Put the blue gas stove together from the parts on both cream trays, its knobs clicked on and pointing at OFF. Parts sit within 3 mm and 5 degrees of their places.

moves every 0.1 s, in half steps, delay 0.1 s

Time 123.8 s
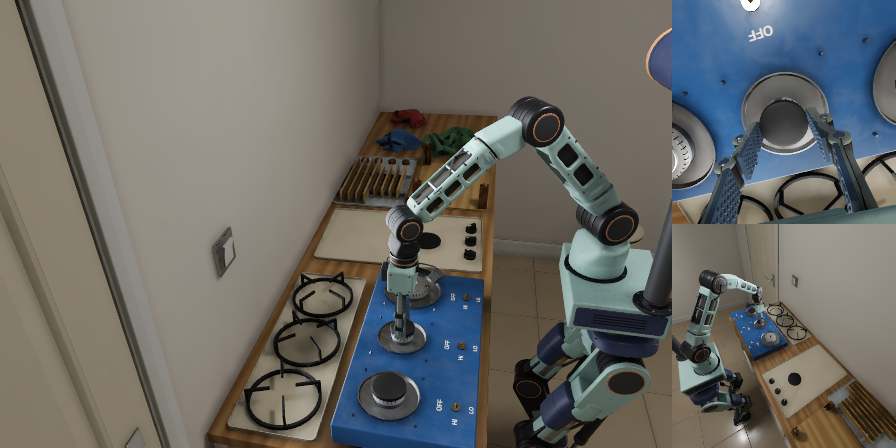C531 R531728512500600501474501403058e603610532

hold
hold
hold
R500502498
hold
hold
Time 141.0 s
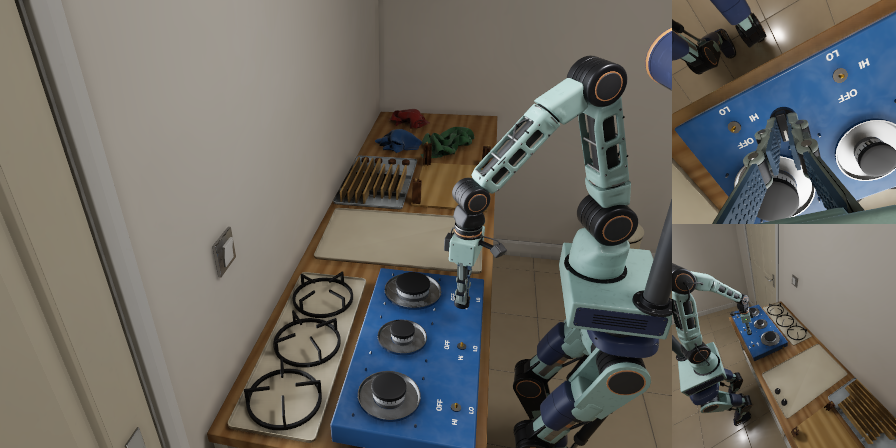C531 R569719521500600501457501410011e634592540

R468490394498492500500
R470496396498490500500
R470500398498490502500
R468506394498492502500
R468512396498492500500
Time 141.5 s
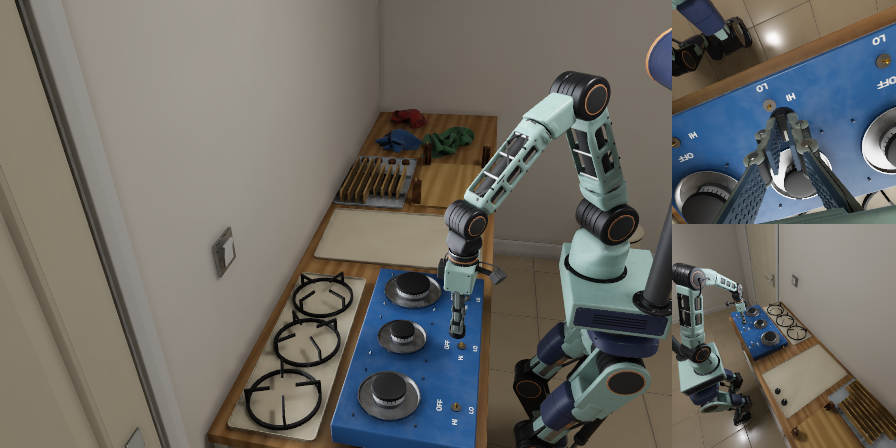C531 R561718495500600501465501406011e624596532

R468518396498492500500
R468520396498492502500
R472522402498492502500
R474524410498492502500
R478520430498494502500
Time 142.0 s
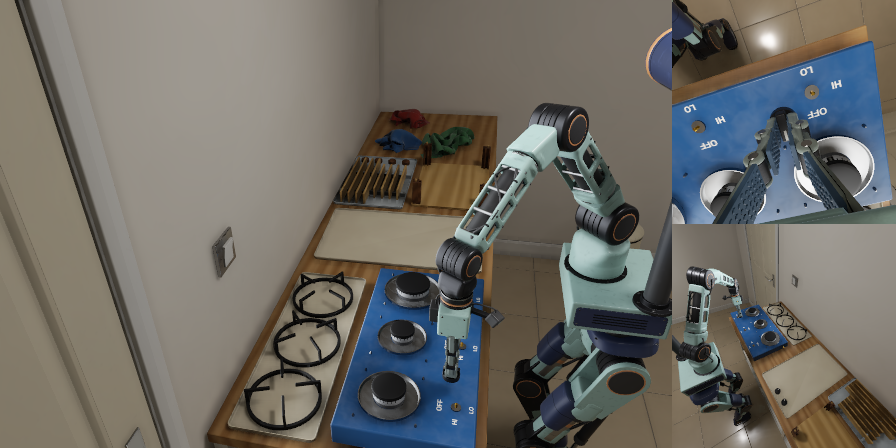C531 R552724464500600501472501404011e608610516

R484514450498494500500
R492506474
hold
hold
hold
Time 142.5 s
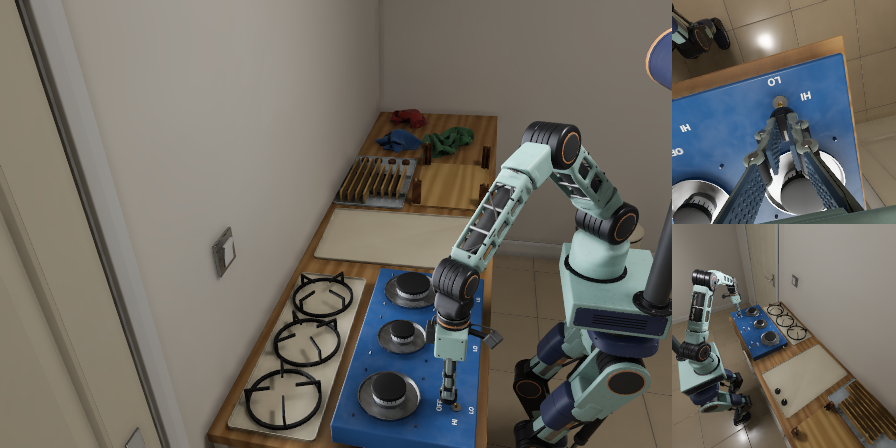C531 R550726457500600500475500403011e605614512

hold
hold
R508502498
R518504496
R520504494500500502500
R518504496
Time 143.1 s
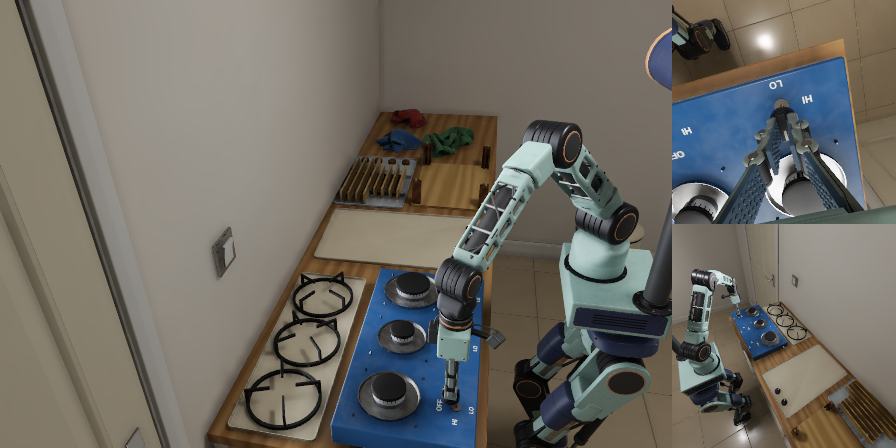C531 R552727457500600500475500403011e607613511

R510506498
R504510500
R500512500
R500510500
R500506500
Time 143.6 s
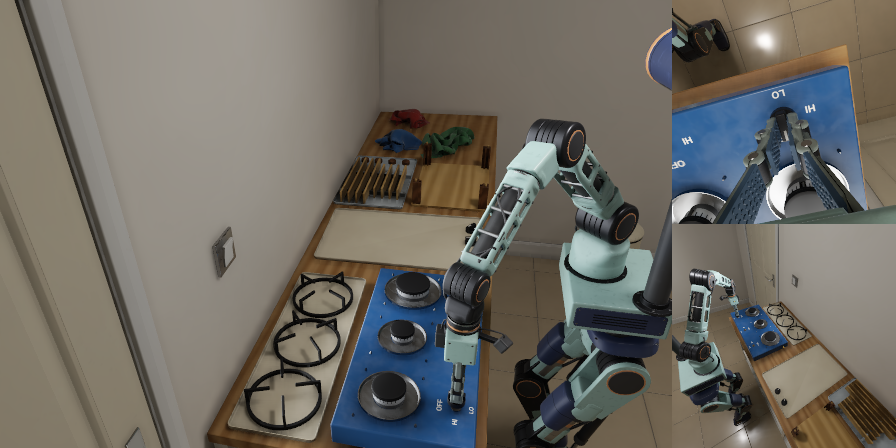C531 R554729456500600500475500403011e607613511

hold
hold
hold
R500506500
R500512500
R498516500
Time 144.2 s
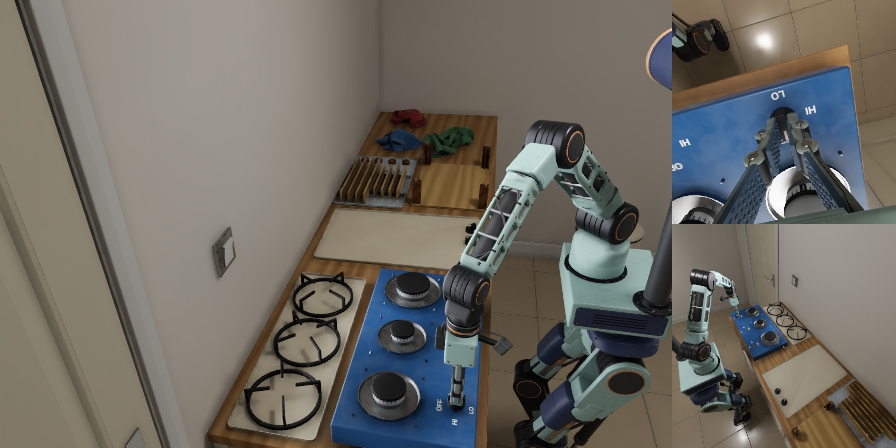C531 R554730456499600500475500403011e607614511

R498516500
R498518500
R498524500
R498532500
R498540500
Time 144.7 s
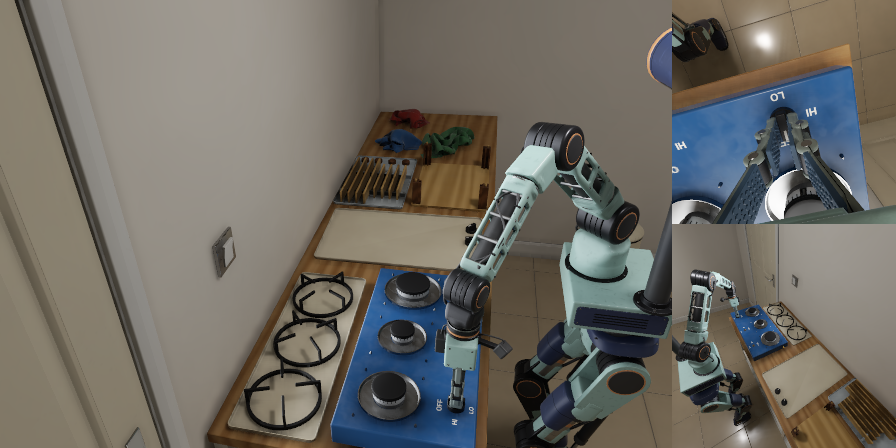C531 R554732456499600500475499403011e606615510

hold
R498540500
hold
hold
R498524500
R498510500
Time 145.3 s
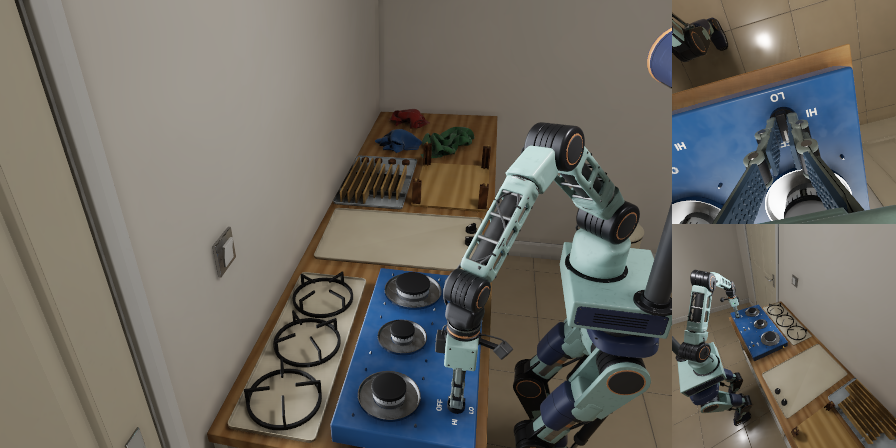C531 R554732456499600500475500403011e606615510

R498502500
R498498500
hold
R498496500
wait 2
R498498500500500500512
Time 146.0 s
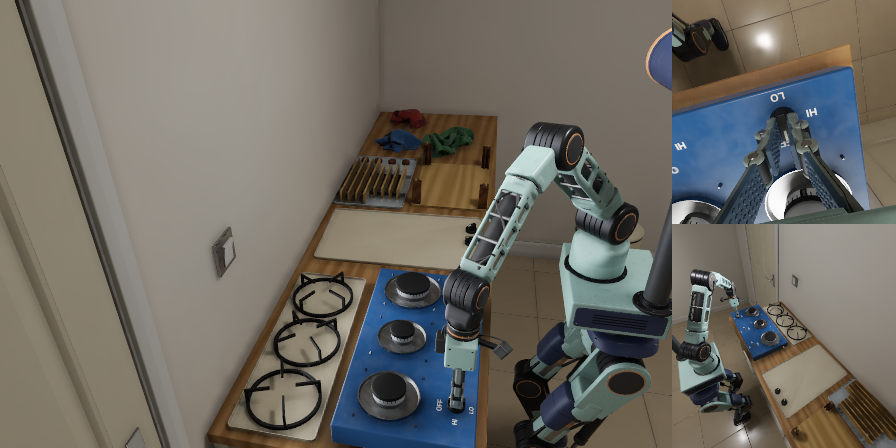C531 R554732456499600500475500403011e606614510

R498500500
hold
hold
hold
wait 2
R502476504
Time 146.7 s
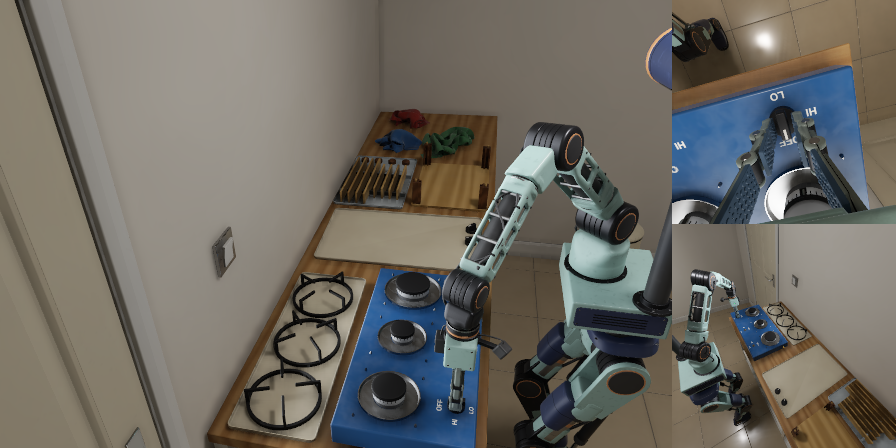C531 R554732456499600500475500403023e606614510

R504452512500500500503
R512446542500498500500
R520458574
R524474596500498498500
R526490602500496498500
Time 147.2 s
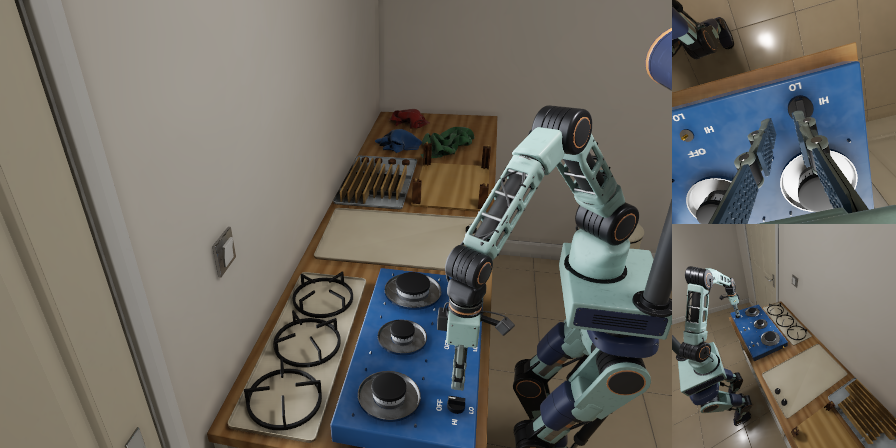C531 R556722465499600500476499403026e613607517

R526502602
R528506602502498500500
R526508602502496500500
R526508600
R528510604502498498500
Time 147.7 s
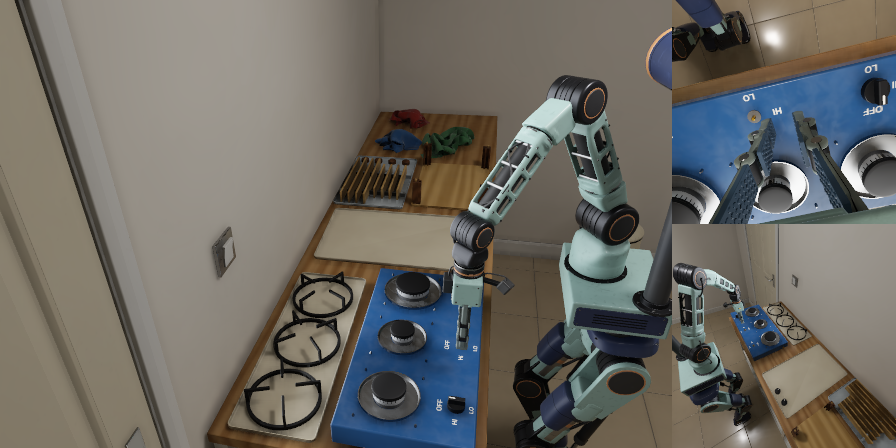C531 R565722496499600499480499402026e625596534

R526508600502496500500
R526508600
R526508602502498500500
R526508602502498498500
R526508600502496498500
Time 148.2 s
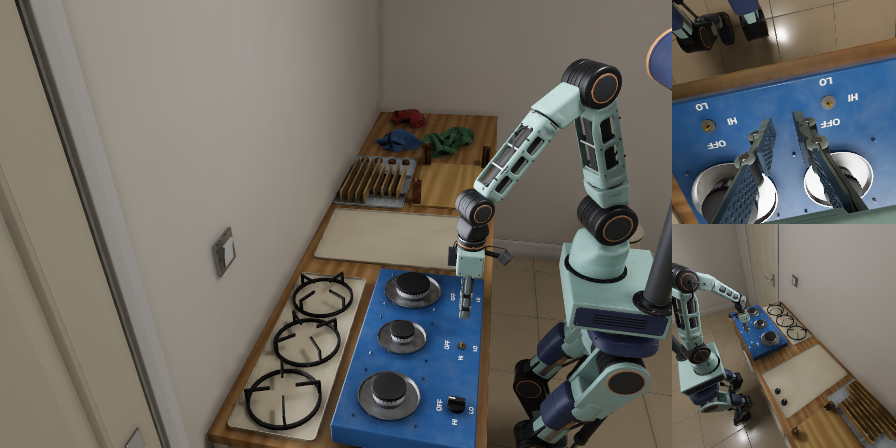C531 R572724522499600499482499402026e633593541

R528508604
R526506600500496500500
R524506600
R526508602502498500500
R526508602504496500500
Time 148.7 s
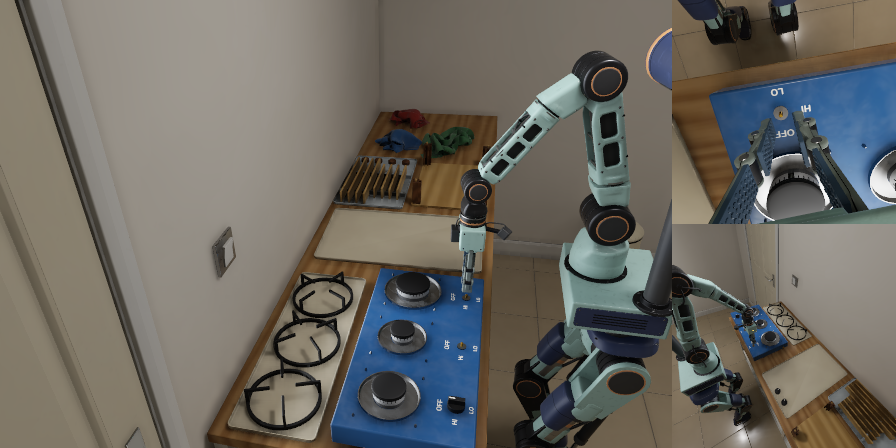C531 R580726553500600499485499401026e640591548

R526508600
R526508600502496500500
R526510602
R526512602502498500500
R526514602502496500500
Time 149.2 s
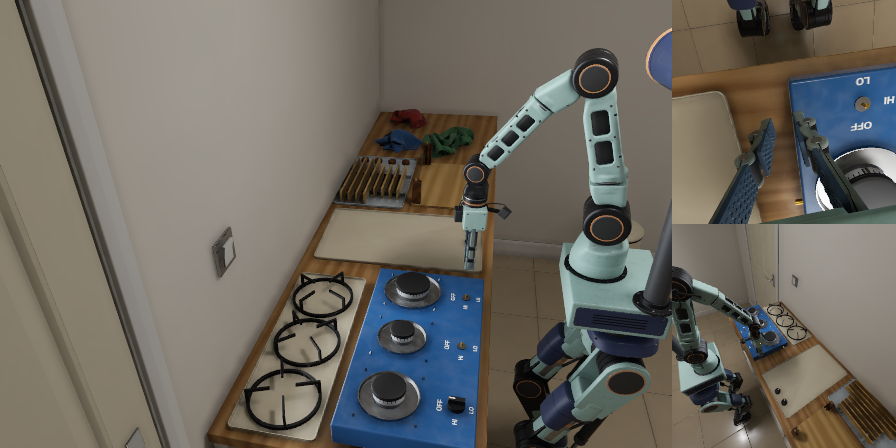C531 R587728581499600499488499401026e638592555

R526514602
R524516602502498498500
R524518600502496500500
R526520600
R526520600502498500500
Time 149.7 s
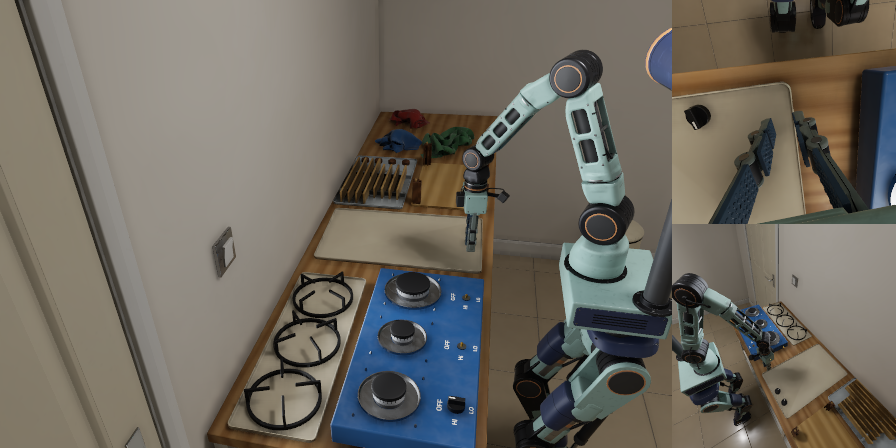C531 R595733609500600499492499400026e633596569

R524522598502496500500
R524522596
R524520586502498500500
R518516570
R512512548504498500500
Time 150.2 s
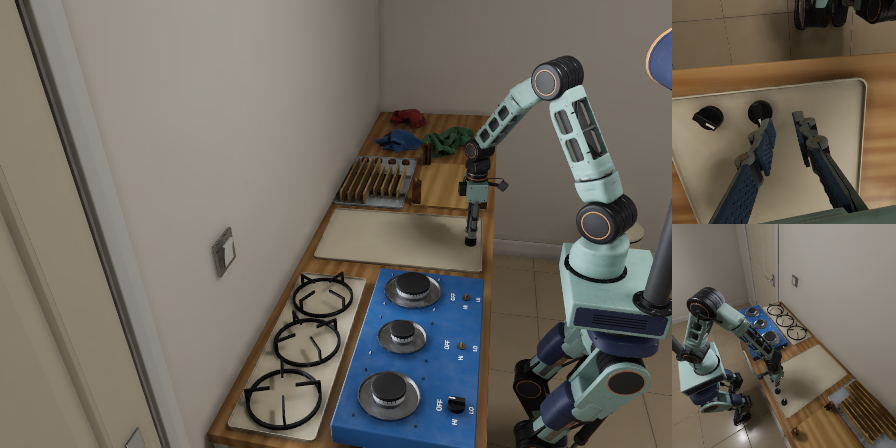C531 R602739635500600499494499400026e630604584

R506506524
R502502508502500500500
R500500500
hold
R500502500
R500514500500498500500
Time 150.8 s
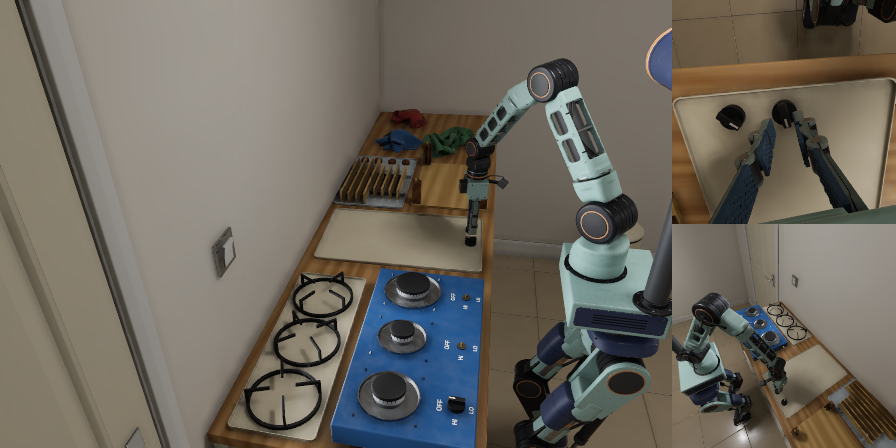C531 R603740640500600500495500400026e630605586

R500528498
R500532498
R500530500
R500524500
R500516500
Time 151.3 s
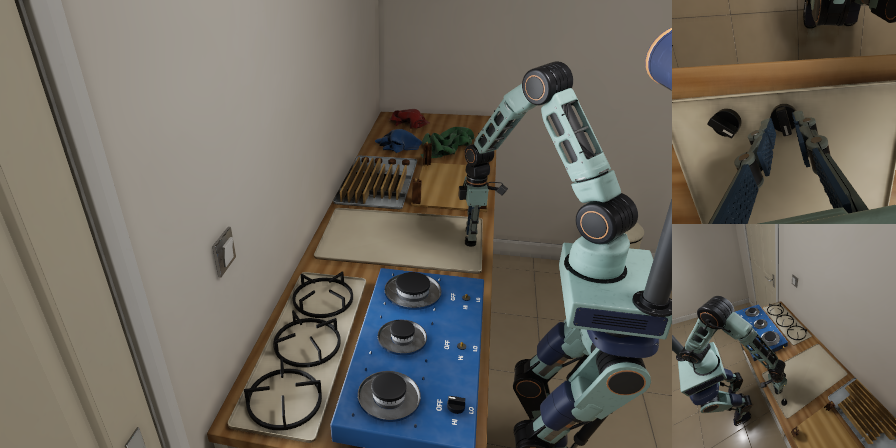C531 R603747639500600500496500400026e628608590

hold
hold
R500500500500500500474
hold
hold
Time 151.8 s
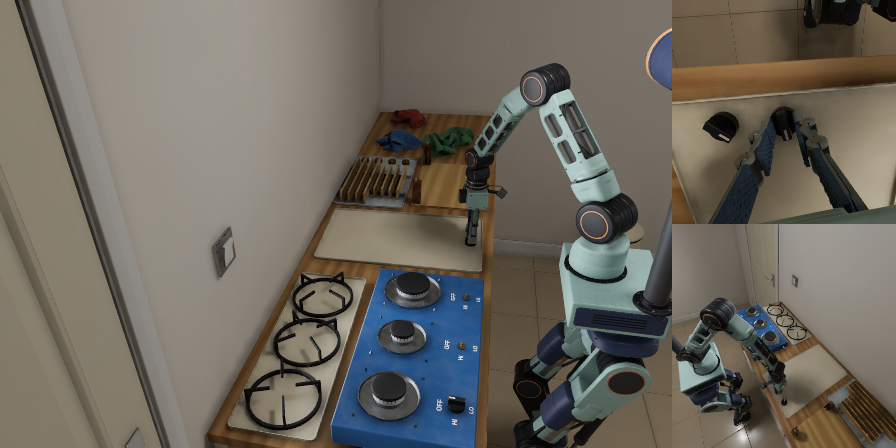C531 R603749639500600500496500400019e627609591

hold
hold
hold
hold
hold
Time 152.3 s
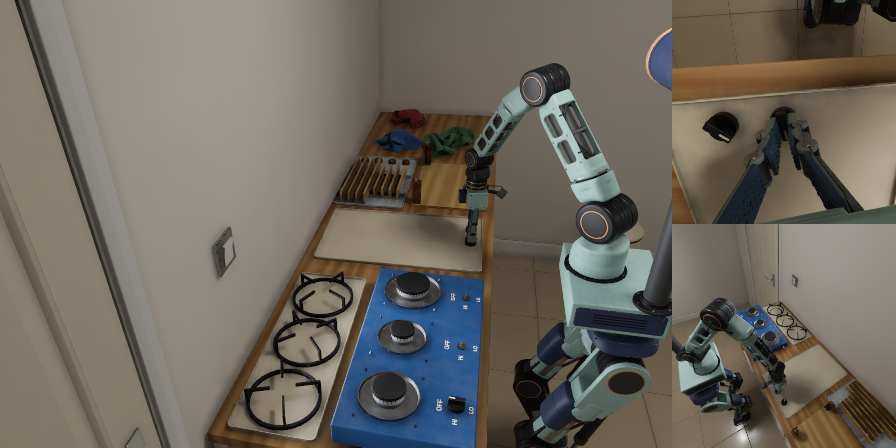C531 R603749639500600500496500400011e627609591

R500480498
R498460492
R490446468
R482444440500502500500
R474452416500504498500
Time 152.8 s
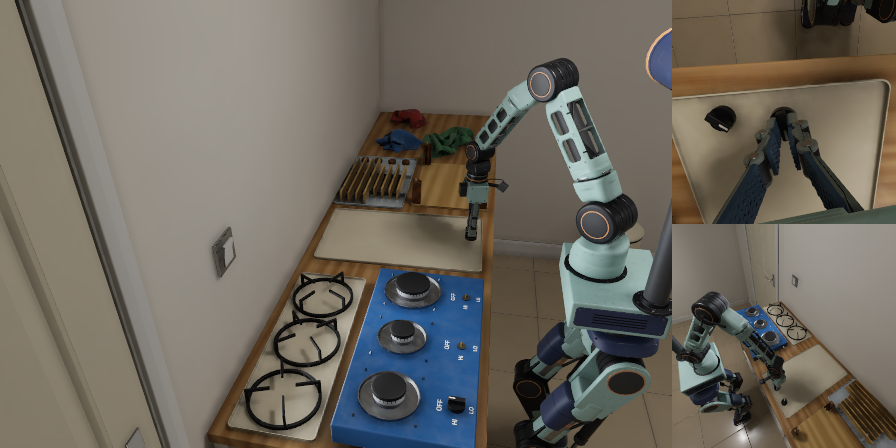C531 R601738633499600501495501400011e630602581

R472464404498506498500
R470476400
R470480398498504500500
R470484398498504500500
R470486400498504500500
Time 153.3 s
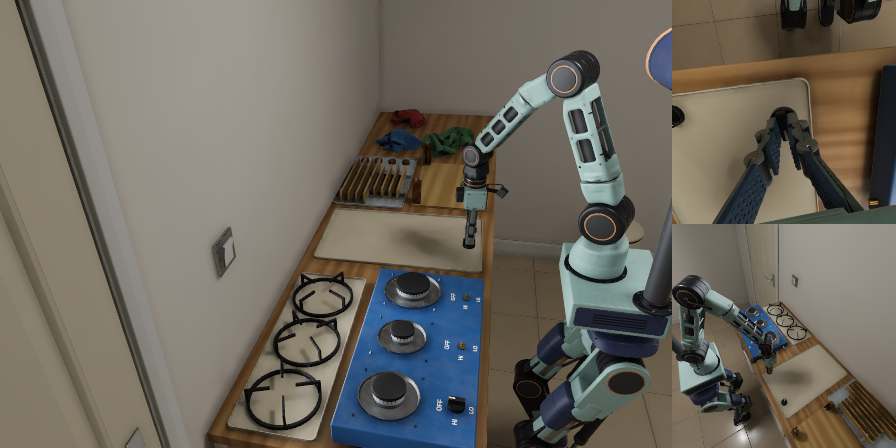C531 R592731605500600501490501400011e634594564

R470486400498504500500
R470484398498506500500
R470484398
R468484398498504500500
R470484400498504500500
